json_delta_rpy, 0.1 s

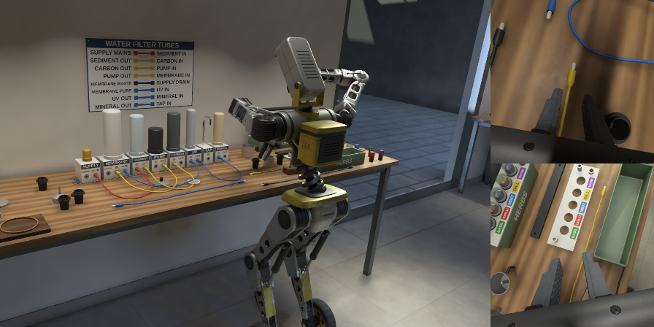R 352 -284 324, 25 -43 -87, -86 -51 0, 27. L 348 -31 87, -1 50 -87, 100 2 0, 27. Base. Camera -1263 1278 727, 76 -57 -31, -58 -81 7

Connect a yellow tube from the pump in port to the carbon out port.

{"left": {"position": {"x": 0.3, "y": 7.4, "z": -12.0}}}
